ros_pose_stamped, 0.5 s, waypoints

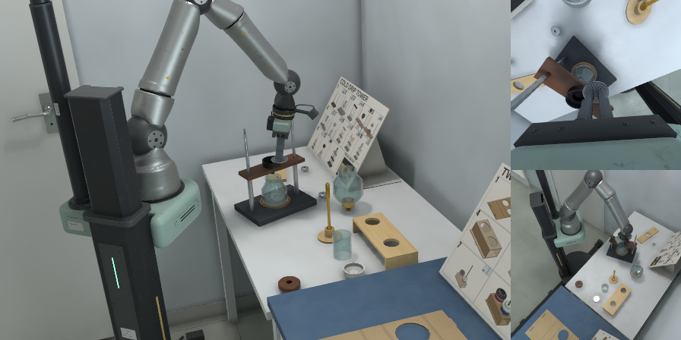R 367 -236 208, -4 17 -99, -97 -26 0, 11. Base. Camera -1237 -926 954, 82 40 -41, 40 -91 -9
pose: {position: {x: 0.3675, y: -0.2362, z: 0.2076}, orientation: {x: -0.791, y: 0.606, z: 0.068, w: 0.053}}
gripper: {position: 0.0107}
base: {forward: 0.0000, left: 0.0000, turn_left: 0.000}

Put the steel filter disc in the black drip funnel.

pose: {position: {x: 0.4019, y: -0.1937, z: 0.2021}, orientation: {x: -0.794, y: 0.602, z: 0.068, w: 0.054}}
gripper: {position: 0.0000}
base: {forward: -0.0003, left: -0.0003, turn_left: 0.000}
